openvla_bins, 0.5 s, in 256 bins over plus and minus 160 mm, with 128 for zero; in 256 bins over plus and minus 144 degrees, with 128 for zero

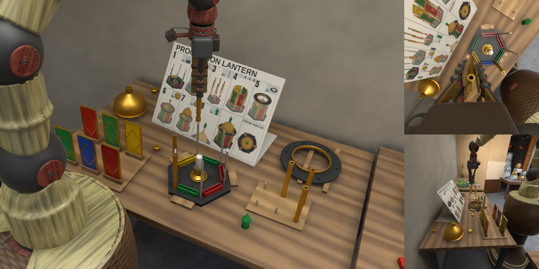R -7 -130 1142, -4 76 65, 7 65 -76, 13. Base. Camera 929, 4 -76 -65

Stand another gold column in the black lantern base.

125 176 168 128 128 128 16 128 128 128
